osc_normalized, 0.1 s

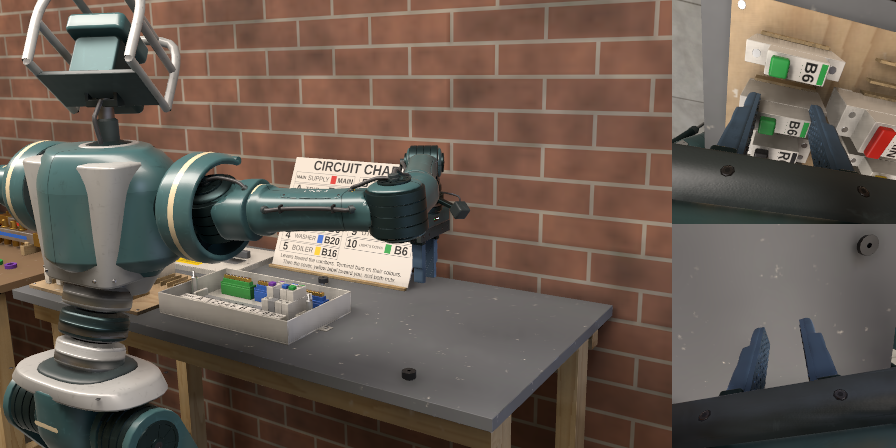R 382 -426 144, 0 0 -100, -100 0 0, 30. L 303 545 66, -1 0 -100, 100 -2 -1, 44. Base. Camera -846 -1101 569, 79 57 -23, 57 -82 -3

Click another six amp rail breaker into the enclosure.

[0.000, 0.000, 0.000, 0.000, 0.000, 0.000, 0.46, 0.001, -0.003, 0.127, 0.000, 0.000, 0.000, 0.36, 0.000, 0.000, 0.000]
